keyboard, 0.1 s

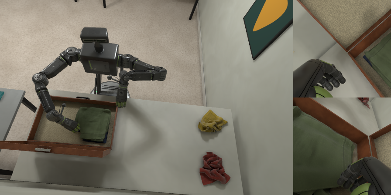R -421 1413 408, -1 100 0, 95 1 -31, 31, tips 15 24 125, 21 69 125, 4 70 125, -13 70 122, -28 72 109. L -77 1222 553, 0 100 0, 17 0 99, 52, tips 15 -13 125, 21 -80 125, 4 -81 125, -12 -81 121, -28 -83 109. Base. Camera 1516, 9 90 44, 99 -10 0

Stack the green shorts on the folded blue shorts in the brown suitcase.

R> d1 f1
